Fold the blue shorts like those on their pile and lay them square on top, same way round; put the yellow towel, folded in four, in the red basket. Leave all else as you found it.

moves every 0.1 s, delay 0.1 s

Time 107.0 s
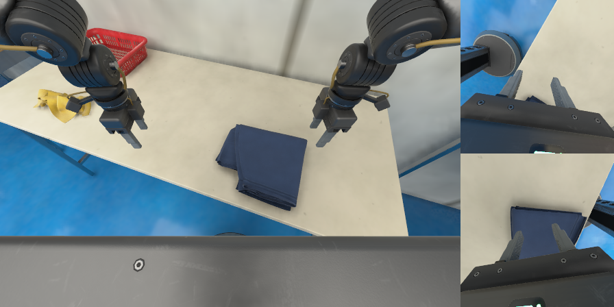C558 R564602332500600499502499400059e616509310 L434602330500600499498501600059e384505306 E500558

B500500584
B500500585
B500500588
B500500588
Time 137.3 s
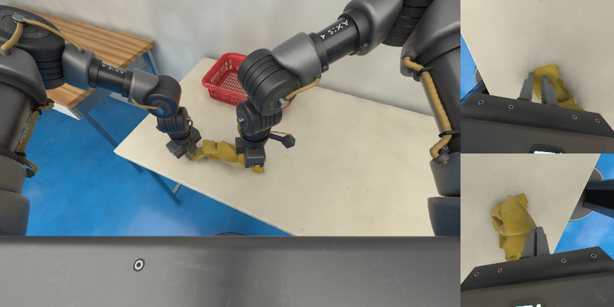C558 R514619317500600500506500400003e566520331 L461646340504600505565494576031e410540330 E500558

hold
L499502499
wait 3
L499503500498500502500
L499503500496500503500
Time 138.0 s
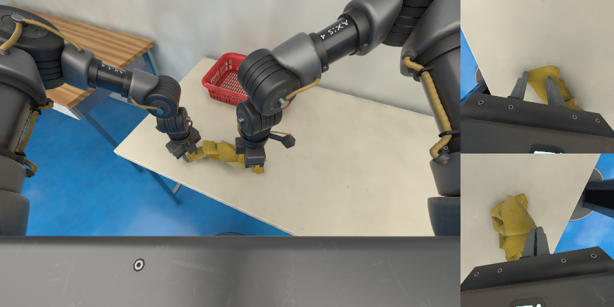C558 R514619317500600500506500400003e566520331 L461646340503600504565495576036e411540330 E500558

hold
hold
L499503499499500501500
hold
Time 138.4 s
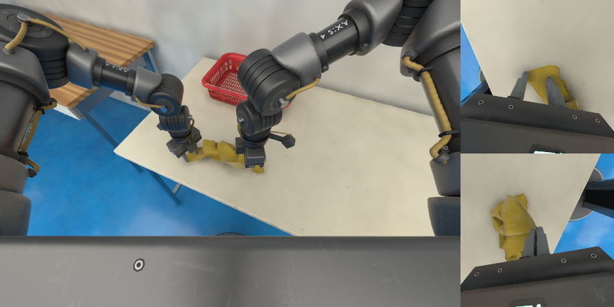C558 R514619317500600500506500400003e566520331 L461646340501600501565498576036e412540331 E500558

hold
L500503500500500501490
L499503500500500500490
L499503499499500500490
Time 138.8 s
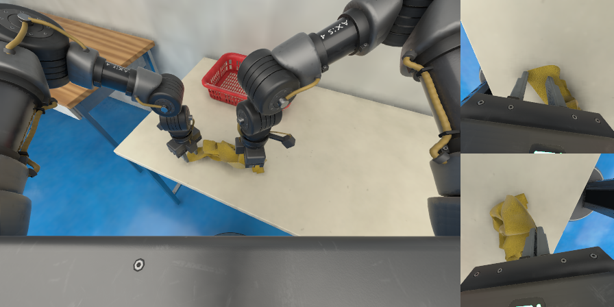C558 R514619317500600500506500400003e566520331 L461646340501600502565498576027e412540331 E500558

hold
L499503499499500501497
hold
hold
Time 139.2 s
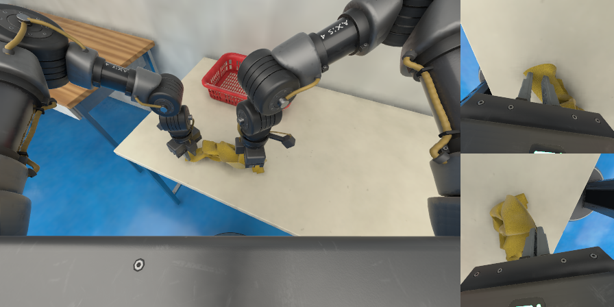C558 R514619317500600500506500400003e566520331 L461646340501600501565498576019e412540331 E500558

hold
L498496499499496501540
L497489499499492501540
L497485499499489501540
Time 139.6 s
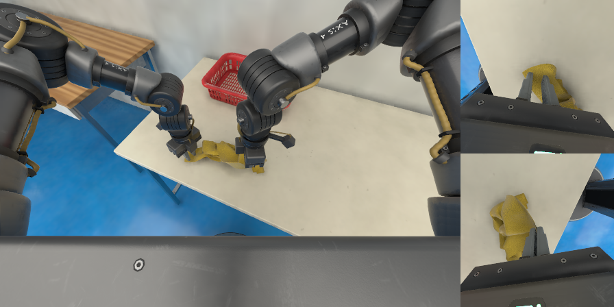C558 R514619317500600500506500400003e566520331 L461644340501600501561499579030e412538330 E500558

L498485499499487501540
L499488499500485501528
L499492499500484500500
L499496499500484500500
